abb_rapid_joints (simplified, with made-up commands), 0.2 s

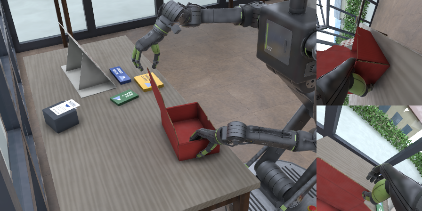R joints 95 14 -68 69 52 -92 54, 633 -66 328, 5 -2 -100, 99 -11 5, 34, tips 15 22 125, 21 71 125, 4 71 125, -13 72 122, -27 73 109. L joints 28 35 -33 93 77 -56 -83, 523 133 17, 52 -16 -84, 8 99 -13, 6, tips 9 -32 124, 20 -53 122, 3 -52 125, -12 -60 121, -28 -57 109. Torso joints 389. Base. Camera 1037 1166 975, -28 -80 -54, -93 37 -7
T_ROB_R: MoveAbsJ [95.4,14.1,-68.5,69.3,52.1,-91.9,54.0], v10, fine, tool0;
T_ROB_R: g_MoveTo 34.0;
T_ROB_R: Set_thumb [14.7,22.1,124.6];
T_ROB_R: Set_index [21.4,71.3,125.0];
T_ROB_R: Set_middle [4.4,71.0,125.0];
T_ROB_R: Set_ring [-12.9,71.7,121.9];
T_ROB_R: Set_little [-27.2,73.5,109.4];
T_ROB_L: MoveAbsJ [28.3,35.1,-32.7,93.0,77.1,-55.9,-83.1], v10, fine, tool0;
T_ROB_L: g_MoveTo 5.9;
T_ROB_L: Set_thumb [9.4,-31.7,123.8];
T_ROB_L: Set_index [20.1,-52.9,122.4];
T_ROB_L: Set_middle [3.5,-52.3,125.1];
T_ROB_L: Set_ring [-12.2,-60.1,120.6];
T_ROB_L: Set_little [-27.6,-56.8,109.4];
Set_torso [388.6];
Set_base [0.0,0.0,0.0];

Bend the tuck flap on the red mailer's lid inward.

T_ROB_R: MoveAbsJ [93.3,15.4,-69.6,72.3,51.2,-90.8,56.0], v150, fine, tool0;
T_ROB_R: Set_thumb [14.9,22.3,124.0];
T_ROB_R: Set_ring [-12.8,71.4,121.9];
T_ROB_R: Set_little [-27.3,73.6,109.4];
T_ROB_L: MoveAbsJ [27.0,34.3,-32.9,90.8,78.2,-54.9,-86.9], v80, fine, tool0;
T_ROB_L: g_MoveTo 0.3;
T_ROB_L: Set_thumb [16.4,-47.2,119.8];
T_ROB_L: Set_index [20.3,-53.4,122.8];
T_ROB_L: Set_middle [3.9,-48.8,123.4];
T_ROB_L: Set_ring [-12.0,-60.4,120.3];
T_ROB_L: Set_little [-27.6,-56.3,109.2];
Set_torso [386.8];
